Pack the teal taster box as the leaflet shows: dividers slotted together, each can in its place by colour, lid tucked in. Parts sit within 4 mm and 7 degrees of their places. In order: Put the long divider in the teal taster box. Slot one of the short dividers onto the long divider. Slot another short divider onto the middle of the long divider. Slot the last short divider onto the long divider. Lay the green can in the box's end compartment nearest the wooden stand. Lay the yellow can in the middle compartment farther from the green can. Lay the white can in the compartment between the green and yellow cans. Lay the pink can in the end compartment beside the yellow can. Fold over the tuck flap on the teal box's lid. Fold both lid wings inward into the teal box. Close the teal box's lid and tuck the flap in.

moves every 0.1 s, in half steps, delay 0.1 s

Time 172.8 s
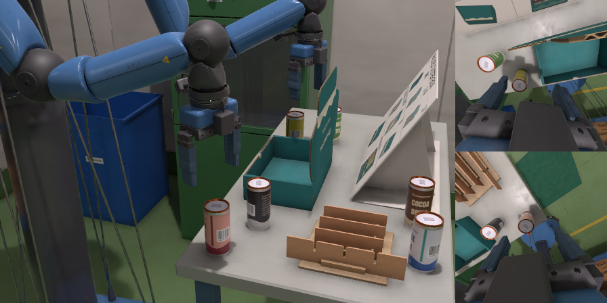C525 R491601454500600500430500429094e415559473 L549602565500600500430500429094e473568562

hold
R492500491
R481502476
R466506457
R452508437 L498498499
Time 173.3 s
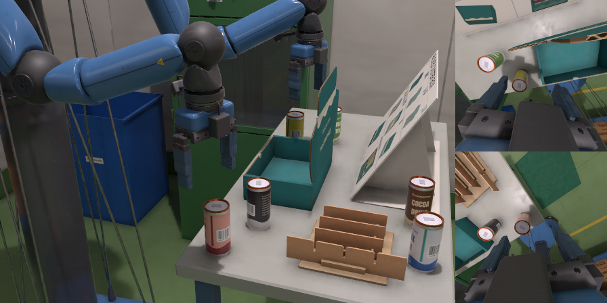C525 R488602451500600500430500429094e414560472 L549602565500600500430500429094e473568562

R441508425
R437510419
R439512420
R439512420
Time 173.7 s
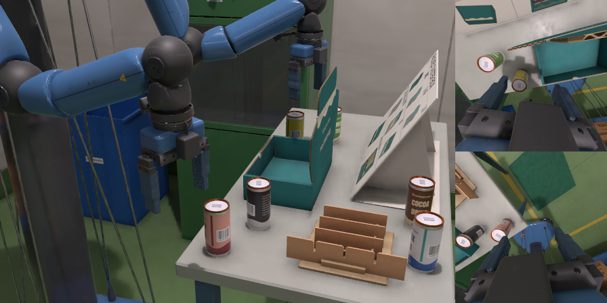C525 R476604434500600500430500429094e406563468 L549601565500600500430500429094e473568562

R439510420
R439510420
R439510420
R439510420
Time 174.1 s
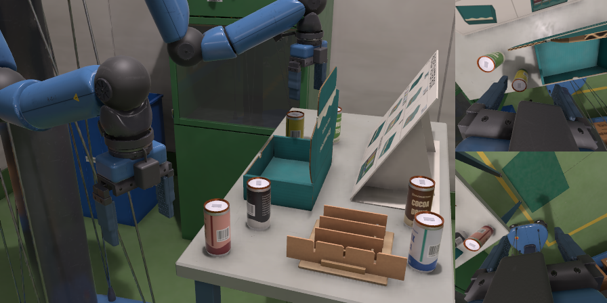C525 R464606419500600500430500429094e400565463 L549602565500600500430500429094e473568562

R438510422
R442508423
R452506437
R467504455
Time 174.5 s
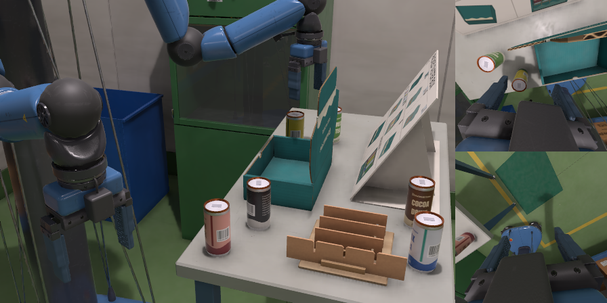C525 R450609401500600500430500429094e395565457 L549602565500600500430500429094e473568562

R481504476
hold
hold
R500498500
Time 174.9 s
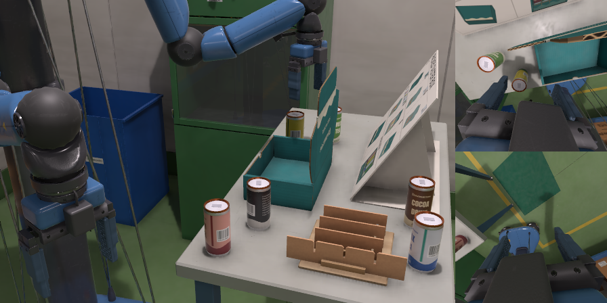C525 R446609395500600500430500429094e394564455 L549602565500600500430500429094e473568562

hold
hold
hold
R500498500
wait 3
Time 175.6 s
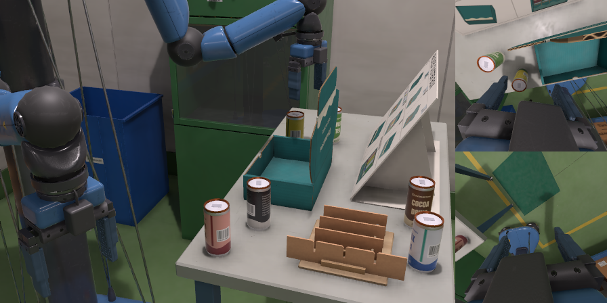C525 R446609395500600500430500429094e394564454 L549602565500600500430500429094e473568562

B500503502
B499511507
B499522514
B498533521
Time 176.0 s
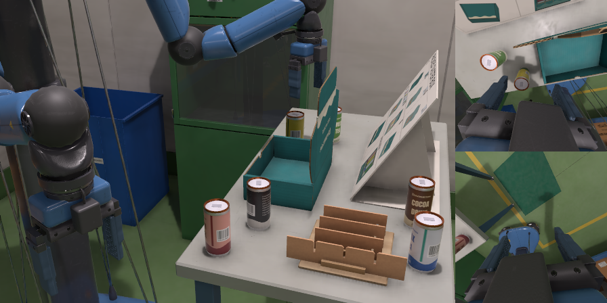C525 R449609397500600500431500428094e396564456 L550601568501600501431501428094e474568564

B497541527
B496546531
B496549532
B496549532
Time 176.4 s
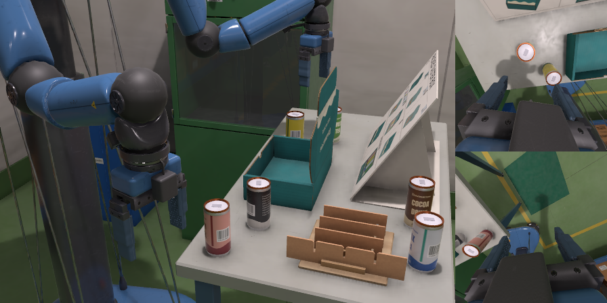C525 R473609417500600500437500422094e413564469 L560602597500600500437500422094e483568583

B496546530
B497540527
B498533522
B498524517
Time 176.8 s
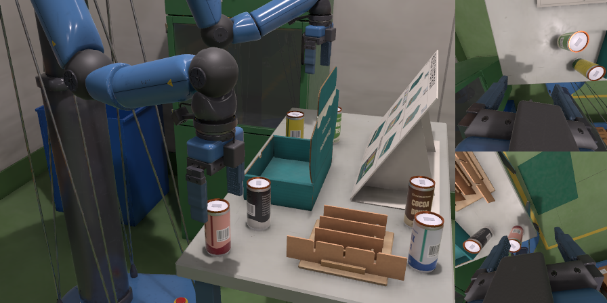C525 R496609441500600500444499417094e433564488 L566602627500600500444500417094e491568608

R498502495 B499514510
B501505504
B505500505
B511500510
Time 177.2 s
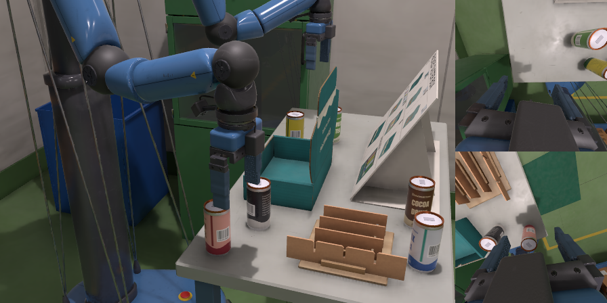C525 R502609448500600499447499415094e439564494 L567602636500600500446500416094e494568616

B518502517
B524504522
B529505526
B531505529
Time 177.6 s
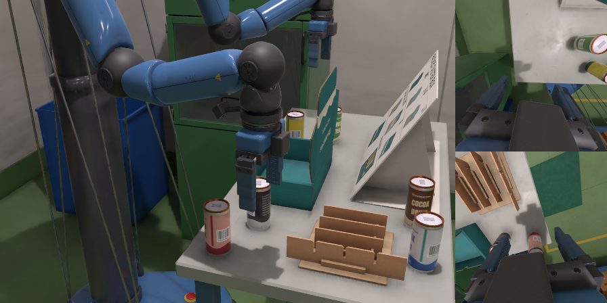C525 R516609447500600500451500413094e449564492 L570601639501600500451501413094e498568616

B532505530
B531504530
B529503528
B526503525
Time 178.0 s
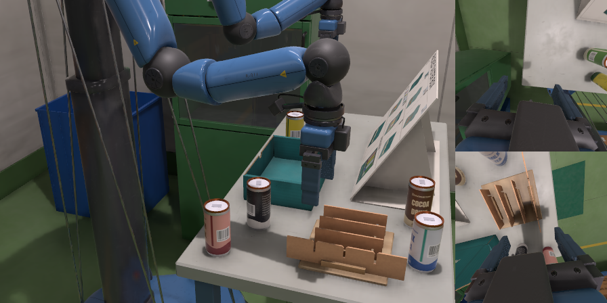C525 R541609452500600500460500409094e470564490 L578602647500600500459500409094e507568618

B522503520
B517502516
B510501510
hold
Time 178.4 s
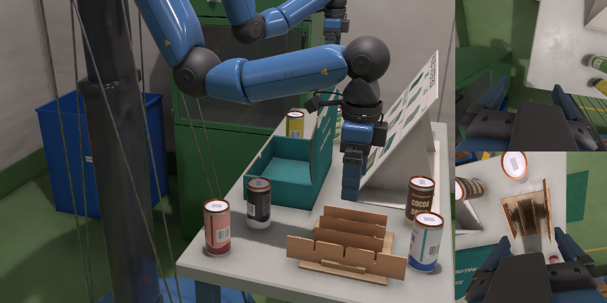C525 R555609455500600500465500406094e484564489 L582602652500600500464500407094e513568619

hold
R492498497500500500460 B500500500
R491508490500500500460
R492520480500500500460
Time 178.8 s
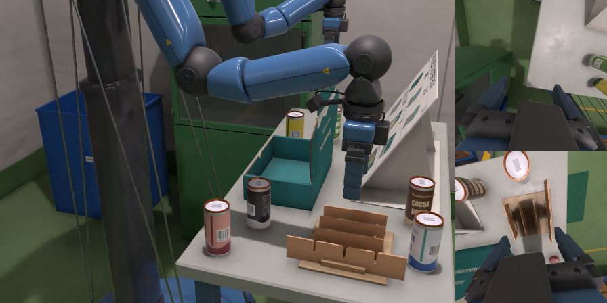C525 R556609455500600500465500406094e486564489 L581601653500600500465500406094e513568619

R490538469500500500460
R482548460500500500460
R474550453500500500467
R473546455
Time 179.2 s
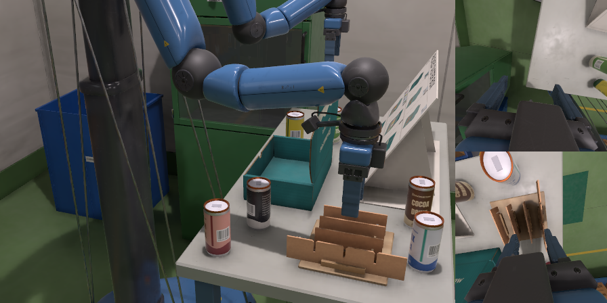C525 R553618447499600500465500406054e484564487 L582602653500600500465500406094e513568619

R480536466499502497500
R486524478
hold
R501502498
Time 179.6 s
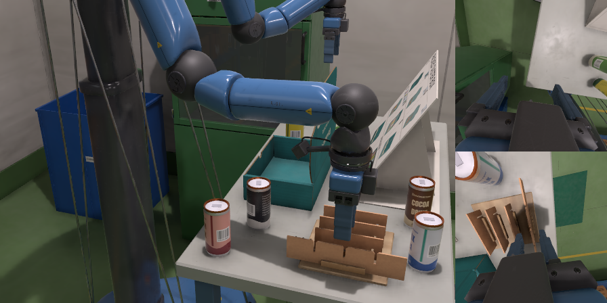C525 R549625441501600500464500407029e482564484 L581601653500600500465500406094e513568619

hold
hold
hold
hold
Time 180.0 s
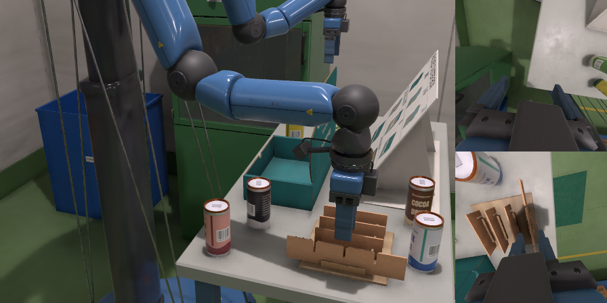C525 R550625441500600500464500407030e482564484 L582602653500600500465500406094e513568619

R502514501500498500494
R504530501501498503500
R504542501
R502544501
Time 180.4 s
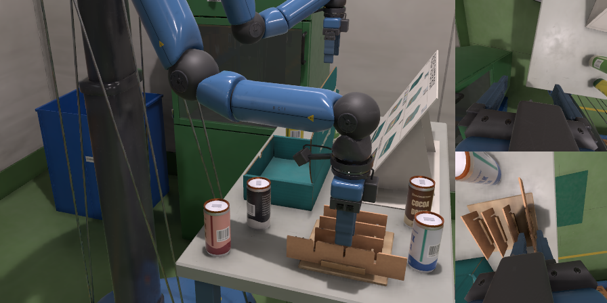C525 R550630441499600500465500406024e483564484 L581601653500600500465500406094e513568619

R500540500
R500532500
R498518499
hold
